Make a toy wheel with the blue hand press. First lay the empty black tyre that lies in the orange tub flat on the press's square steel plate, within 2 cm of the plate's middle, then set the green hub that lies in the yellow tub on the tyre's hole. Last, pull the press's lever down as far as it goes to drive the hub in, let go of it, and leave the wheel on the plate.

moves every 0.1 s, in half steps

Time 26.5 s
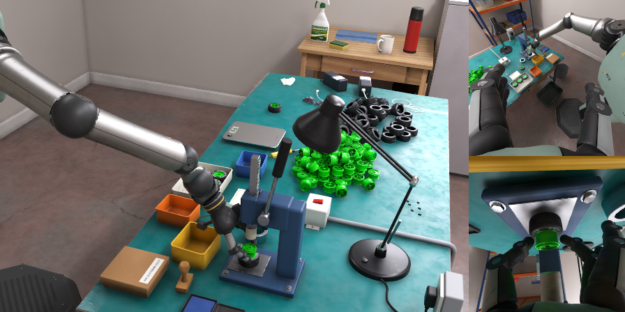C529 R520732543559579483531497595044t500468645i523592637m500530646r477591637e418633532 L393594691536550421408506462126t500576645i523426647m500426647r477426647e286575765

R498496500i500509493r500507495
R498492500r500507495
Ri500507494r500506495
R498494500
Ri500504496
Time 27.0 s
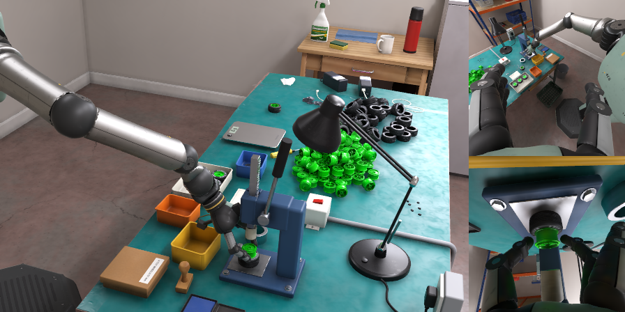C529 R520731543559579483531497595045t500468645i523601630m500530646r477601630e417633532 L393594691536549421408506462126t500576645i523426647m500426647r477426647e286575765

Rr500501499
hold
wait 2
R498496502
hold
hold
